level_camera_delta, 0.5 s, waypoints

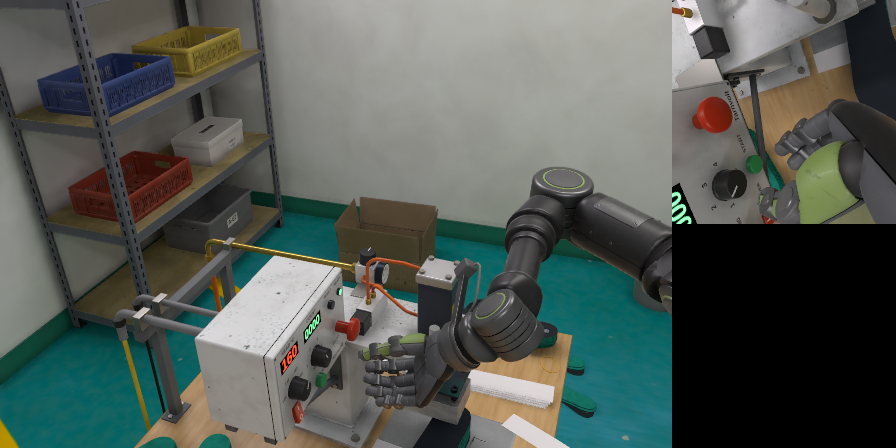R 16 599 681, -99 10 13, 14 94 31, 32, tips 17 30 112, 25 79 114, 6 77 114, -11 80 111, -28 81 98. Camera 1639, -3 48 88, 100 6 0

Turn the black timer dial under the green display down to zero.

R465500510500500500509t499492502i500500500m500501501r500500500l500500500
